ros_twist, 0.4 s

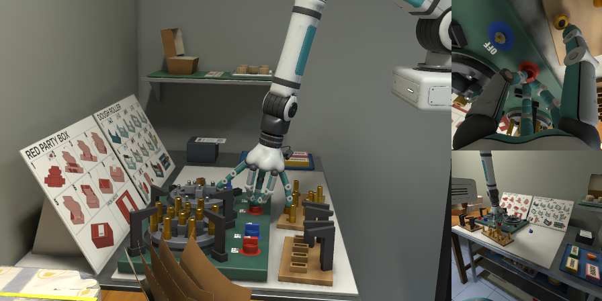R 532 136 75, 20 0 -98, 0 100 0, 8, tips 0 -11 147, 89 -29 145, 6 11 147, -7 10 147, -100 -32 140. Base. Camera 497 1464 525, 8 -97 -24, -100 -9 2

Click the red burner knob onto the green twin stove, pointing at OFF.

twist: {linear: {x: 0.000, y: 0.001, z: 0.001}, angular: {x: 0.00, y: 0.00, z: 0.00}}
gripper: {position: 0.015}
thumb: {thumb_x: 0.000, thumb_y: -0.011, thumb_z: -0.001}
index: {index_x: 0.000, index_y: 0.000, index_z: 0.000}
middle: {middle_x: 0.006, middle_y: 0.012, middle_z: 0.000}
ring: {ring_x: -0.007, ring_y: 0.010, ring_z: 0.002}
little: {little_x: 0.000, little_y: 0.000, little_z: 0.000}
cmd_vel: {linear: {x: 0.000, y: 0.000}, angular: {z: 0.000}}
